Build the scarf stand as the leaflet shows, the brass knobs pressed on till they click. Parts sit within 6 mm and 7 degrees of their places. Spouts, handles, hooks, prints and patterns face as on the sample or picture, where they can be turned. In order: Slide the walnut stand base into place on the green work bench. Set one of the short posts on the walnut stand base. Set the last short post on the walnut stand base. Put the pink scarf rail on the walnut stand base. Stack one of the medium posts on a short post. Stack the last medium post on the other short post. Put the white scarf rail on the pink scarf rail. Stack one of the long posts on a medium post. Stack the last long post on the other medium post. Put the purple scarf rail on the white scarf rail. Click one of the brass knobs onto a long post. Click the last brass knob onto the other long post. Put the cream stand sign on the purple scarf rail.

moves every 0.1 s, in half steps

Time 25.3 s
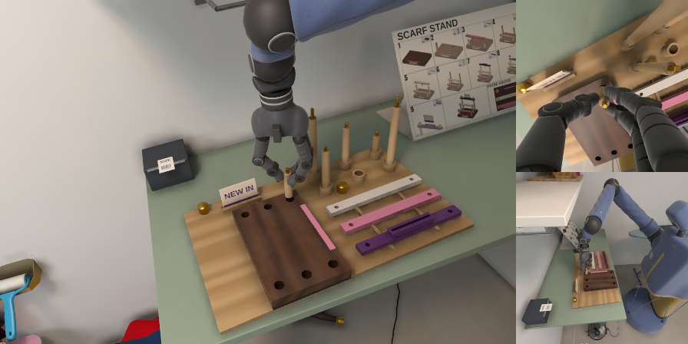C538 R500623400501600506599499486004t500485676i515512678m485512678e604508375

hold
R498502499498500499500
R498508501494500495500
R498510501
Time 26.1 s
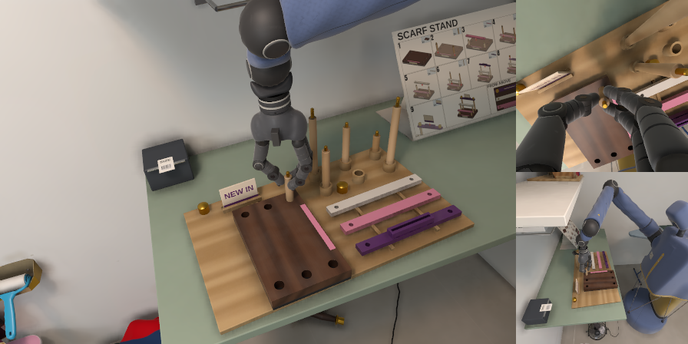C538 R500626401504600503599497486004t500485676i515512678m485512678e601510376

R499510498
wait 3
Rt500503499i500498499m500497499
R499502498t500499500i500499500m500499500
Rt500498500i500502500m500501500
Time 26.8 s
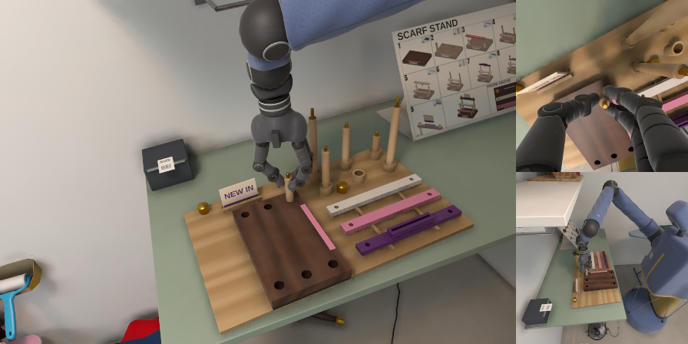C538 R500627401504600503599497486005t500484676i515512678m485512678e601511376

R497500497t500497500i500503500m500503500
R497494497t500497500i500505500m500504500
R499486496t500497500m500504500
R497474497t500499500i500503500m500503500
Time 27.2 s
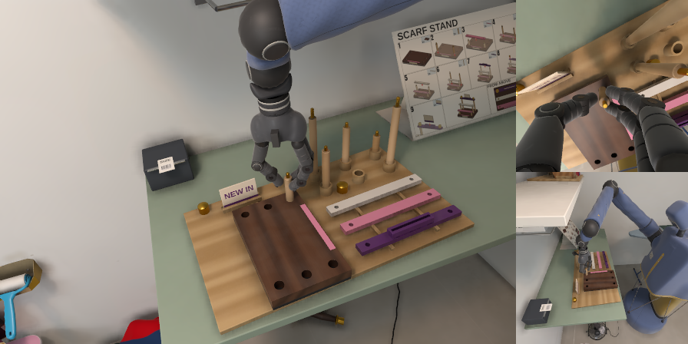C538 R500626401504600503599496486013t500481676i515516678m485516678e601510376

R495468497i500503500m500503500e496482487
R493472498e494486487
R493480498m500501500
Rt500499500
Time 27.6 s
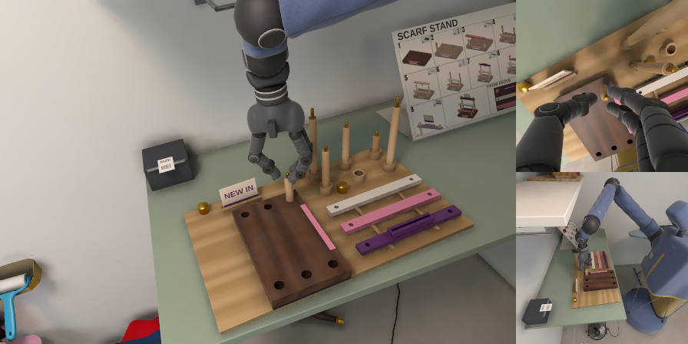C538 R499621401504600503599497486015t500481676i515518678m485519678e600507373

hold
hold
hold
Rt500503500i500496500m500496500
R499500496t500504500m500495500
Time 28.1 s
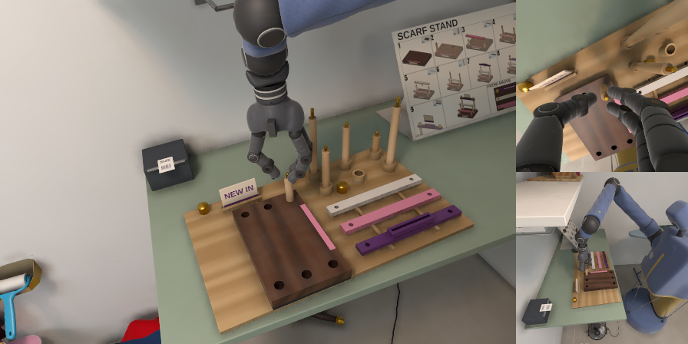C538 R499621401504600503599496486015t500480676i515518678m485518678e600507373

Ri500496500m500495500
Rt500504500i500495500m500495500
R498498499t500504500m500495500
Rt500504500i500495500m500495500
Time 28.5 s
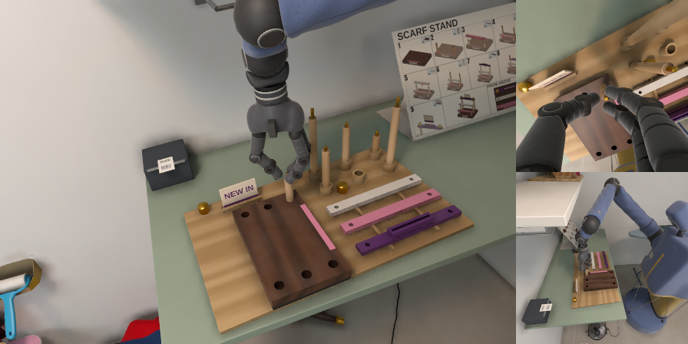C538 R499621401504600503599496486004t500485676i515513678m485512678e600507373

R498502499t500504501i500501500m500495500
R499506498t500504501m500496500
R499512498t500504500
R499516498t500502498i500495499m500498499
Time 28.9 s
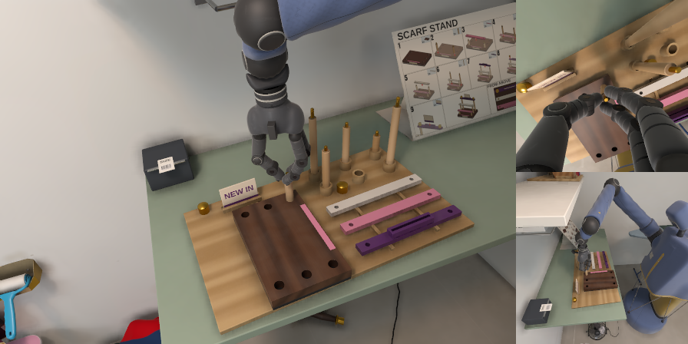C538 R499622401504600503599496486000t500490677i515513678m485506678e600508374

R498522499t500504498i500493499m500497499
R498526499t500504498
R499530498
R499530498
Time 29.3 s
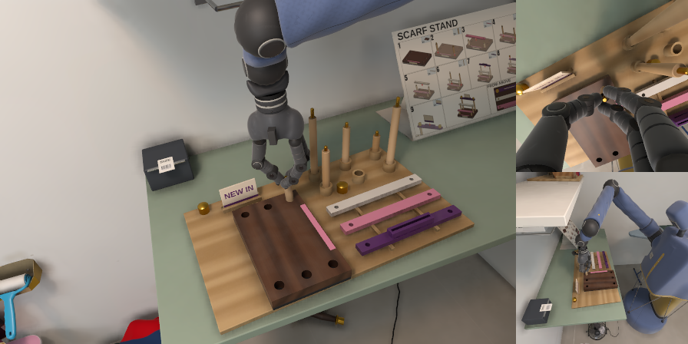C538 R499626401504600503599496486000t500489677i515511678m485503676e599510375

R499526496
R499520496
R499516498
R498510499
